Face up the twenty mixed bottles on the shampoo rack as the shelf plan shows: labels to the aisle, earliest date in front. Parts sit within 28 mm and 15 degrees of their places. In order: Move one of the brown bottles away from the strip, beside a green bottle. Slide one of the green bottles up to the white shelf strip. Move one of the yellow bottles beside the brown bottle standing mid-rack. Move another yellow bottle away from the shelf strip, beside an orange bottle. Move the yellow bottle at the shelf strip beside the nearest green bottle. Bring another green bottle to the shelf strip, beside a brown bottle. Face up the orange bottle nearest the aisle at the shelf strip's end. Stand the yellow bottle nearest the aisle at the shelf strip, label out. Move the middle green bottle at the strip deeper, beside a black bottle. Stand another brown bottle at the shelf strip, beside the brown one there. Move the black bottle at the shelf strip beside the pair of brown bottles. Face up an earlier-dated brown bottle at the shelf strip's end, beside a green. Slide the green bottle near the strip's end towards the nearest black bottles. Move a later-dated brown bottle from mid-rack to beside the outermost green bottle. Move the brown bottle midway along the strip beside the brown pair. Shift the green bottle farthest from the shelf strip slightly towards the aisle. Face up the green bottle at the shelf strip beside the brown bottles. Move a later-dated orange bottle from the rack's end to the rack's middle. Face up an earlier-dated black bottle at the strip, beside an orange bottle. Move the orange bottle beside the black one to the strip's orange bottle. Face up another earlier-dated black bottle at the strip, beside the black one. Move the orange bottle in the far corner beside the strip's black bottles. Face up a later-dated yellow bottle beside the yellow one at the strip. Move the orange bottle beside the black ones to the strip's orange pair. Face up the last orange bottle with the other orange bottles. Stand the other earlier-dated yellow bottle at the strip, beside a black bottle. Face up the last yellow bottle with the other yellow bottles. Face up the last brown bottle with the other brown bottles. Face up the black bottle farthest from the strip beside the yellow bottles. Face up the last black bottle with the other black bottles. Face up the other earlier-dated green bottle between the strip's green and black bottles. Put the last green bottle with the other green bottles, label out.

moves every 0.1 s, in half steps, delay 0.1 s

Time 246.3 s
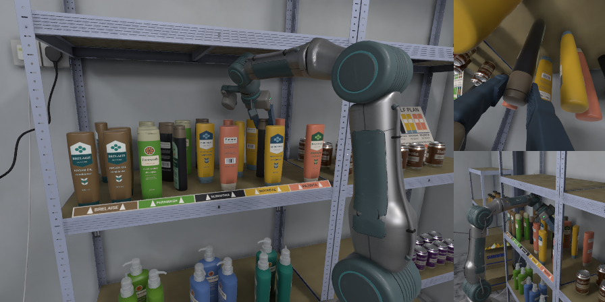C512 R533527484525573563406502534039e570487364

R489494478500462500500
R489496478500460500500
R488496475500460500500
R488494475500462500500
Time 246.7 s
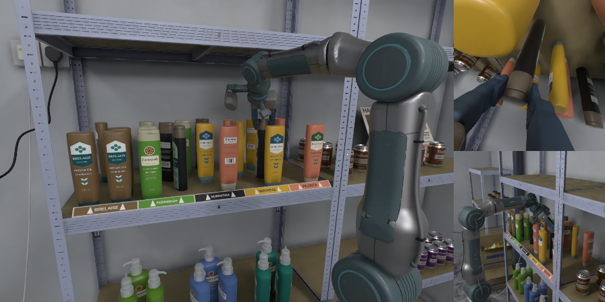C512 R531527480505574568400501506039e577487355

R486494476500462500500
R483496479498460500500
R483496479498460498500
R482496480500460498500
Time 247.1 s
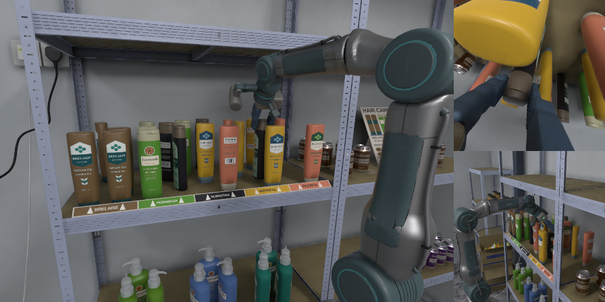C512 R527527476485574566403501477039e579487349

R482496478501460498500
R483496478500462500500
R484496477500462500500
R486496476500460500500
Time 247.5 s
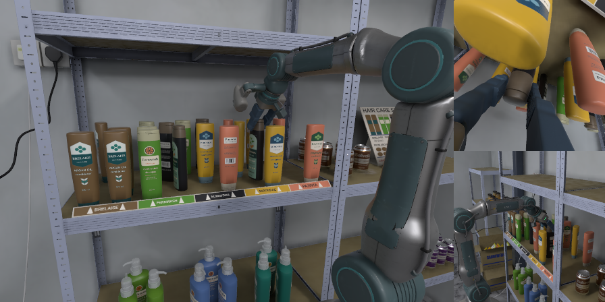C512 R523527472468574559413501451039e580487346

R488494478501460498500
R490496480501460498500
R492496482501460498500
R495496483500460500500
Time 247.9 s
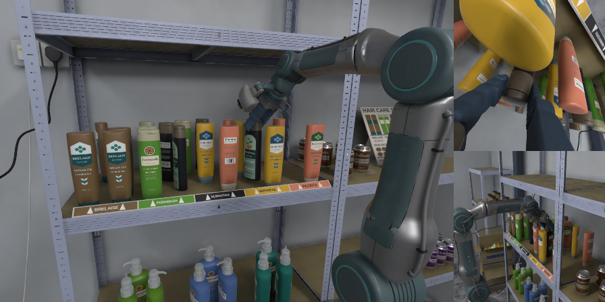C512 R520527468452574548431502428039e579487347

R499496483500460500500
R500498480502462499500
R502496466502464499500
R501496454500468500500
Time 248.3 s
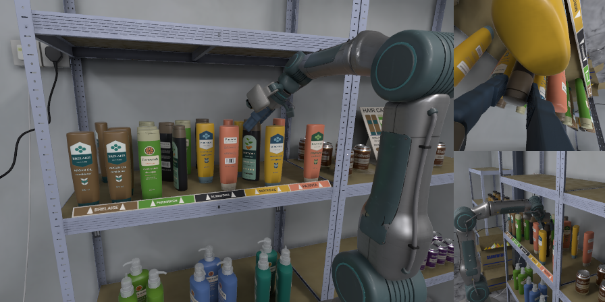C512 R519527464441574532454502411039e577487351

R500490445500476500500
R498486445499482498500
R497480448499488498500
R497480455500492500500
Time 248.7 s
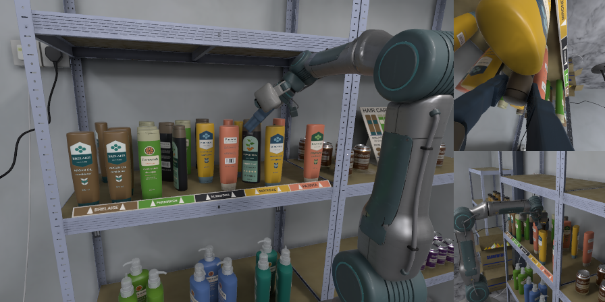C512 R519526453436574522469501405039e578487346

R494484458
R495486458502498499500
R494492456
R492494453500498500500
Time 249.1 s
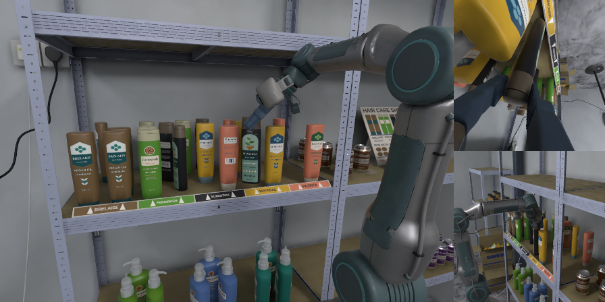C512 R518523445436574520472502404039e580488339

R481496443
R469496434500500500500
R446496435
R425494449500502500500
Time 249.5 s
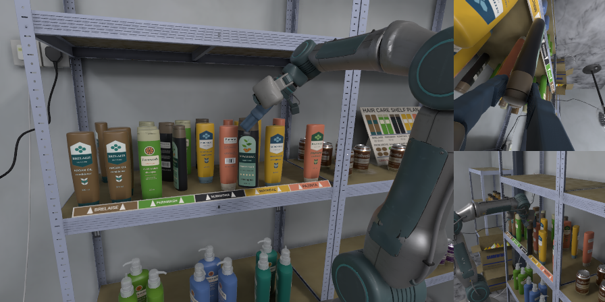C512 R512523433436574520472502404039e585490332

R406496472
R397496494
R396496515501496502500
R402498528501494502500
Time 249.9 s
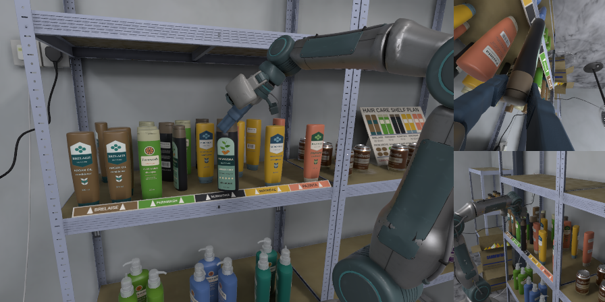C512 R492523428437575521471502404039e586488341

R422502534500486502500
R448506533500478502500
R480506521500470502500
R503504506500466502500
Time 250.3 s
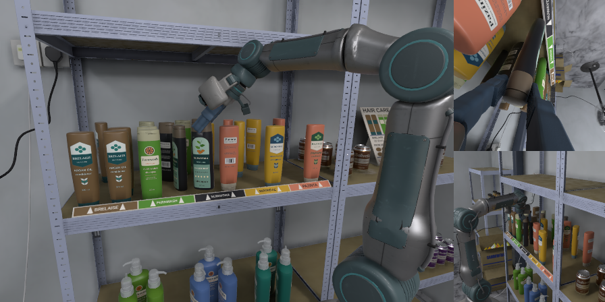C512 R477524435434574512483502401039e577487354

R515500494500462502500
R520498493502462500500
R520500495502464500500
R521502492500468500500
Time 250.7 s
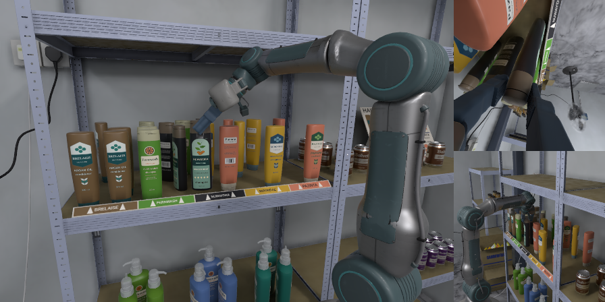C512 R480525435433574494511502401039e573487360

R518508491500476500500
R514514493500486500500
R508514494500494500500
R505512497
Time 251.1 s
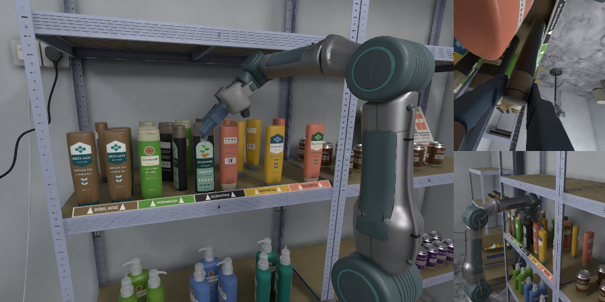C512 R483528433434574484526501403039e572487362

R502510499
R502510499
R502504499
R502498499502500501500
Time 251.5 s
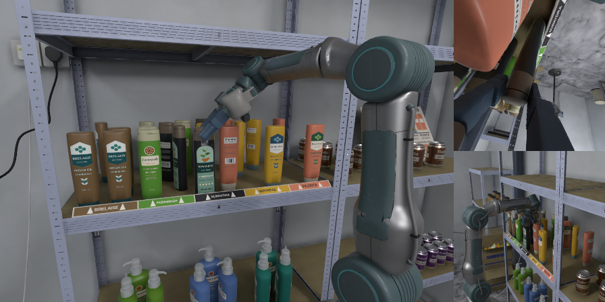C512 R483531433435574484526501403039e572487362

hold
hold
hold
R503498497500500500514
R502498494500500500506
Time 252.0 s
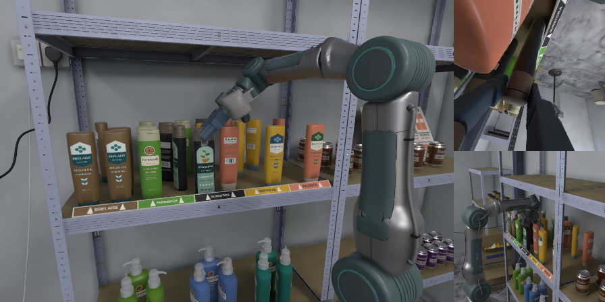C512 R483531433434574484526502403041e572487362

hold
hold
R502498499
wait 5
R504498499
hold
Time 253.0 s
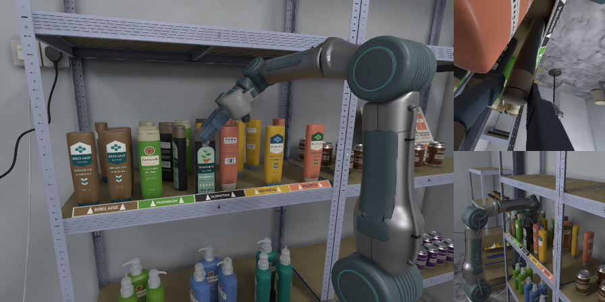C512 R483531433435574484526502403045e572487362

hold
hold
R515480500498500506500
R528462504496500513500
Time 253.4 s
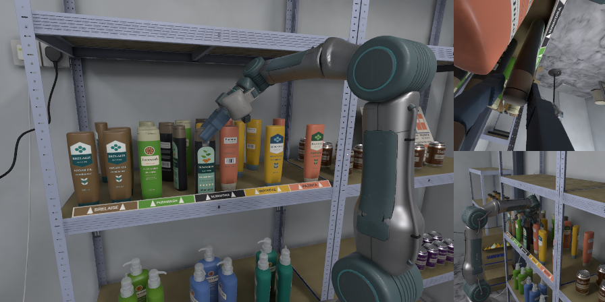C512 R484531433434574484526502403045e573487361

R538450507494500519500
R539450510494500521500
R540452512492500519500
R543458515493498517507
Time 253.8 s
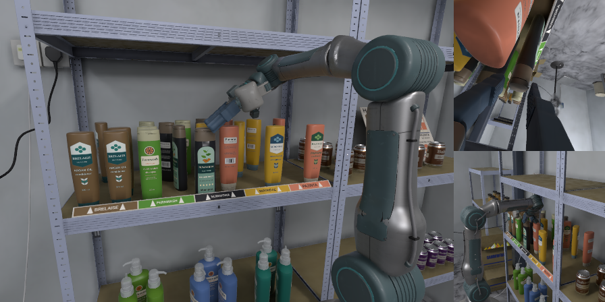C512 R491521435425563481526501403045e574487360

R553470526497498512500
R562484536498496506500
R572494546
R574498552500496500500
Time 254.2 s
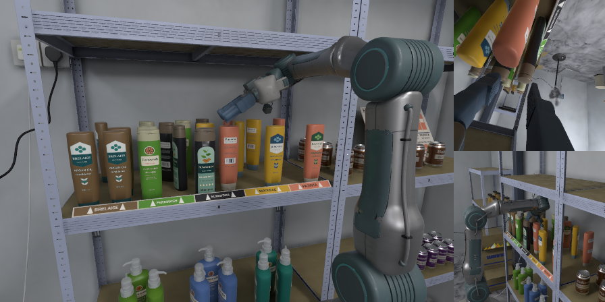C512 R503516441421557478527501404052e574487365

R566498545500496500500
R549500532
R527500515
R510500503
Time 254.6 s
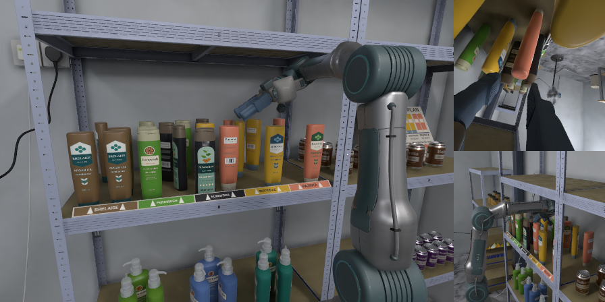C512 R515516450421557476529500404052e575488372

hold
hold
R499498497
hold
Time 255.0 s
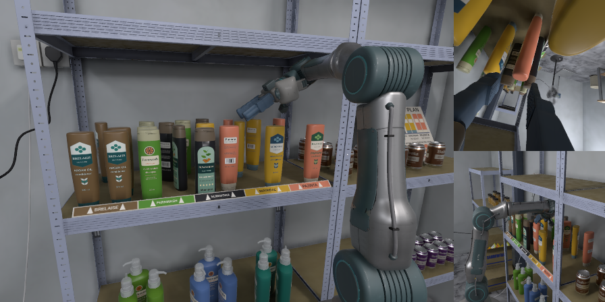C512 R515516451422557476529500404052e575488373

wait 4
R499498497
hold
hold
hold
R485516495502500492500
R470536490505500485500
R461546485506500481500
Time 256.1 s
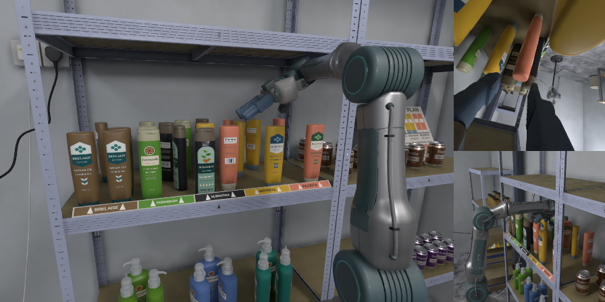C512 R513519450424560477529500404052e574488372

R464544487506500481500
R472536489505500485500
R478528491504500487500
R482520497505500491500
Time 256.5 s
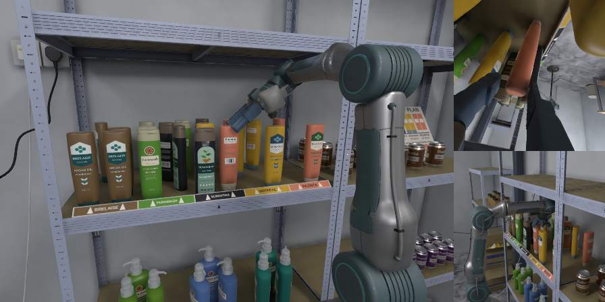C512 R506528448432570479529500404052e572488370

R485514500504500493500
R493508502
hold
hold
